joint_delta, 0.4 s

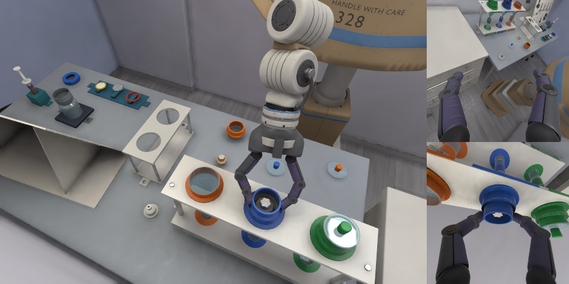R joints 110 12 -116 56 -56 7 43, 646 -200 240, 55 7 -83, -11 99 0, 48, tips 0 -32 146, 0 32 146. L joints 40 135 -42 132 -7 50 -153, 273 339 358, 40 -68 -61, -63 -69 36, 126, tips 0 75 146, 0 -74 147. Torso joints 642. Base. Camera 859 -237 688, -57 -17 -80, -27 96 -2

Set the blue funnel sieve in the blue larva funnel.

R500500500500500500500510t500494500i500505500 B500500500
